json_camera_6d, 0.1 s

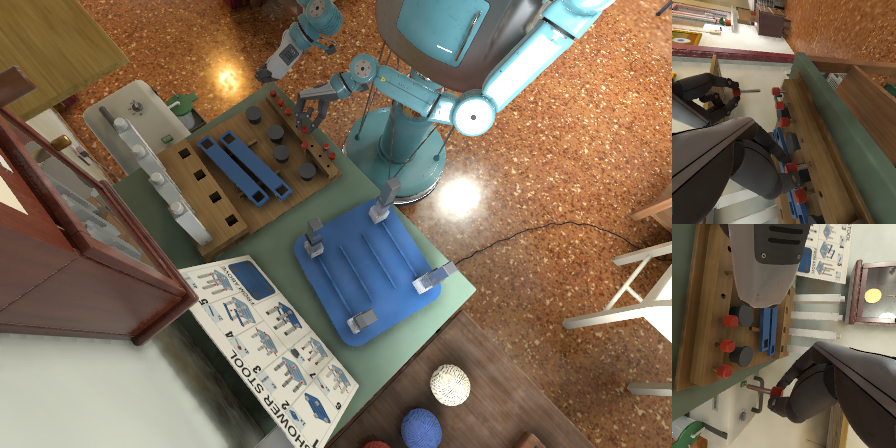R -197 -399 996, -70 -8 71, -40 86 -31, 4, tips 16 33 124, 16 60 125, 7 45 63. L -85 -262 1030, -33 84 44, 92 39 -7, 4, tips 16 -33 124, 16 -60 126, 7 -44 66. Base. Camera 1732, 7 -32 -95
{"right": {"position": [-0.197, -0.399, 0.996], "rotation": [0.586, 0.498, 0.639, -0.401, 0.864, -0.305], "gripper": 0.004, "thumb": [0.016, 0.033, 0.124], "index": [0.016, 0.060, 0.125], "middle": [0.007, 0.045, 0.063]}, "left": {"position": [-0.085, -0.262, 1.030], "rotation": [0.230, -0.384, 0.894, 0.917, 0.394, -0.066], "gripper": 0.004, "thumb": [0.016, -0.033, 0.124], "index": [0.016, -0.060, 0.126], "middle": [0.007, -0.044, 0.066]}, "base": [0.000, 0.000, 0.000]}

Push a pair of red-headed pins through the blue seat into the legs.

{"right": {"position": [-0.195, -0.397, 0.992], "rotation": [0.605, 0.510, 0.611, -0.408, 0.858, -0.312], "gripper": 0.000, "thumb": [0.017, 0.046, 0.120], "index": [0.018, 0.047, 0.120], "middle": [0.007, 0.045, 0.063]}, "left": {"position": [-0.083, -0.269, 1.005], "rotation": [0.217, -0.421, 0.881, 0.918, 0.395, -0.037], "gripper": 0.000, "thumb": [0.016, -0.045, 0.120], "index": [0.018, -0.047, 0.121], "middle": [0.007, -0.044, 0.063]}, "base": [0.000, 0.000, 0.000]}
